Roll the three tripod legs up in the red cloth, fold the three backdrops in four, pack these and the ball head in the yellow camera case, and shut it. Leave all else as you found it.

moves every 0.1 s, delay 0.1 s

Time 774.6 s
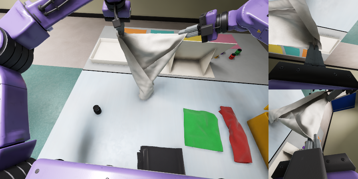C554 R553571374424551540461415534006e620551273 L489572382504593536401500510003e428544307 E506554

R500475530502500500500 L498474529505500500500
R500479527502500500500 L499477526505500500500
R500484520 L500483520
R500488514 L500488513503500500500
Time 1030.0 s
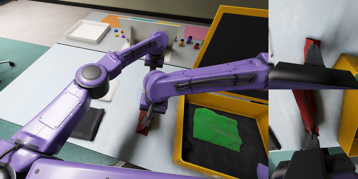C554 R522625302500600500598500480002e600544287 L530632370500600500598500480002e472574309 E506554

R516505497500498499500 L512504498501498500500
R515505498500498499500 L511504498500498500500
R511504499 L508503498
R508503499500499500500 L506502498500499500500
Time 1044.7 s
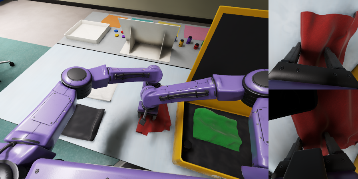C554 R521662316500600501598500480070e593568297 L528662348501600500598499481069e455581314 E506554

hold
L500502500
R500502500500500501497
R500501500500500501490
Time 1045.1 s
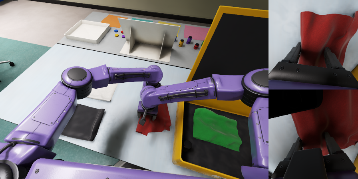C554 R521662316501600500598499480067e593568297 L528662348501600500598499481069e455581314 E506554

hold
L499502500500500500494
R500502500
L499501500500500501497
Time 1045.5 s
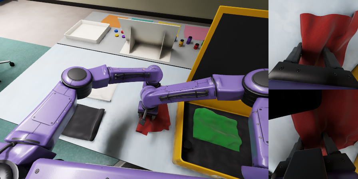C554 R521662316500600501598500480060e593568297 L528662348501600500598499481064e455581314 E506554

hold
R500501500500500501497 L500502501500500501496
R500501500500500501497
hold
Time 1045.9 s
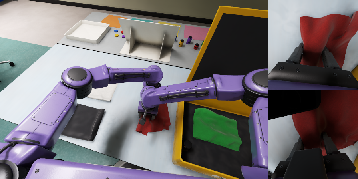C554 R521662316500600501598500480058e593568297 L528662348500600500598499481057e455581314 E506554

R500502500500500500497
L499502500
hold
R500500500 L500500500500500500500
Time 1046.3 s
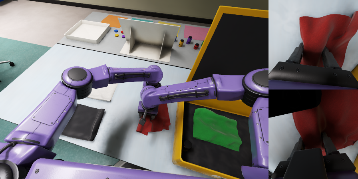C554 R521662316501600501598500480056e593568297 L528662348501600500598499481057e456581314 E506554

hold
hold
hold
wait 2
R500501500500500500494 L500501501500500500493
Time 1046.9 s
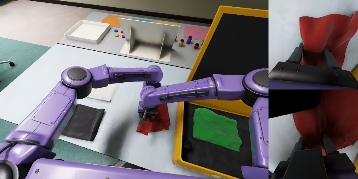C554 R521661316500600501598500480056e593568297 L528662348501600499598499480057e455581314 E506554

hold
hold
L500500500
R500501500500500500493 L500500500500500500494
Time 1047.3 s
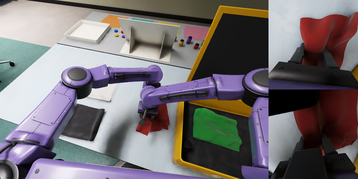C554 R521661316501600501598499480051e593568297 L528662348501600499598499480051e455581314 E506554

hold
L500501500
hold
R499501501500500501493 L500501500500500500492
hold
